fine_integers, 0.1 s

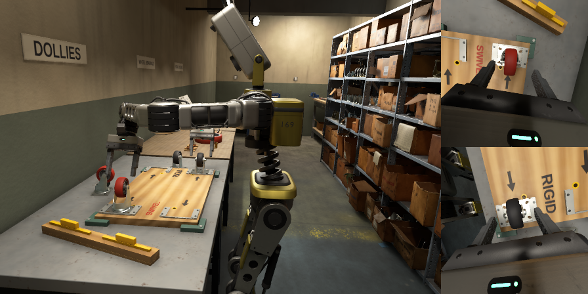R 277 -195 112, 0 39 -92, 100 -1 0, 80. L 492 228 146, 4 39 -92, 99 -11 0, 78. Base. Camera 98 1209 470, 6 -97 -22, -100 -7 3
27683,-19479,11193,-20100,-19960,-4040,7978,49210,22778,14574,-21152,-19026,-4293,7753,0,0,0

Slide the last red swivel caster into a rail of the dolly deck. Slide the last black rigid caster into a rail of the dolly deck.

28571,-20525,13131,-20239,-19928,-3984,7978,50383,20542,15448,-22775,-17370,-4619,7753,-21,4,-1
